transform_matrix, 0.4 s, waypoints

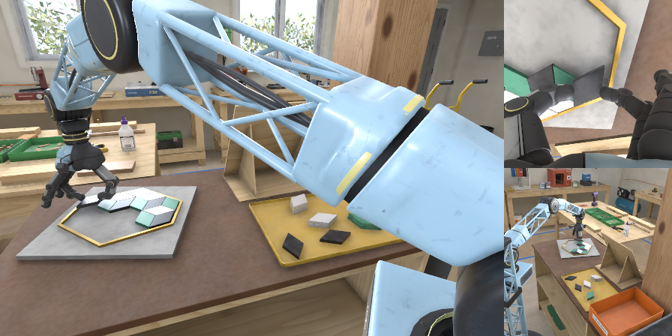R 938 -202 926, 0 1 -100, 87 49 0, 38, tips 0 -33 158, 30 110 168, 0 28 160, -30 110 168. Base. Camera 197 210 1329, 41 -82 -39, -89 -45 1
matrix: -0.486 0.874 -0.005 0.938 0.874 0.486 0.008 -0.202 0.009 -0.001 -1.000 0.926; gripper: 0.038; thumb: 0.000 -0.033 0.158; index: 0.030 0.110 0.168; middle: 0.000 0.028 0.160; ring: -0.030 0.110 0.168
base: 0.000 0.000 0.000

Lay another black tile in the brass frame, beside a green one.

matrix: -0.474 0.880 0.006 0.952 0.880 0.474 0.007 -0.200 0.003 0.008 -1.000 0.925; gripper: 0.023; thumb: 0.000 -0.031 0.158; middle: 0.000 0.024 0.159
